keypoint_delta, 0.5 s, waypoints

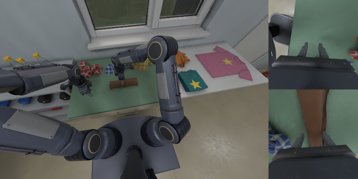R -102 623 451, 0 100 0, 17 0 -98, 65. L -311 560 294, 0 100 0, -42 0 91, 36. Base. Head -10 60. Camera 1432, 0 87 50, 100 0 0

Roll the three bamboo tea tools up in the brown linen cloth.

R516475496501500496499500505 L529509524504500502497500499 B500500500
